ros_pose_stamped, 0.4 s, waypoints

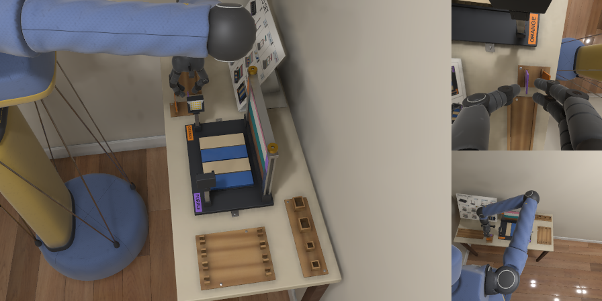R 564 -5 964, -6 0 -100, -99 8 6, 24, tips 0 -23 175, 15 23 177, -15 23 177. Base. Camera 456 -1074 2066, 13 57 -81, 97 -22 0
pose: {position: {x: 0.5635, y: -0.0052, z: 0.9637}, orientation: {x: 0.677, y: -0.735, z: -0.021, w: 0.024}}
gripper: {position: 0.0238}
thumb: {thumb_x: 0.0000, thumb_y: -0.0234, thumb_z: 0.1753}
index: {index_x: 0.0152, index_y: 0.0232, index_z: 0.1773}
middle: {middle_x: -0.0152, middle_y: 0.0226, middle_z: 0.1774}
base: {forward: 0.0000, left: 0.0000, turn_left: 0.000}

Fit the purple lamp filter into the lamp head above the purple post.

pose: {position: {x: 0.5634, y: -0.0056, z: 0.9616}, orientation: {x: 0.677, y: -0.735, z: -0.022, w: 0.021}}
gripper: {position: 0.0287}
thumb: {thumb_x: 0.0000, thumb_y: -0.0264, thumb_z: 0.1763}
index: {index_x: 0.0152, index_y: 0.0252, index_z: 0.1783}
middle: {middle_x: -0.0152, middle_y: 0.0246, middle_z: 0.1784}
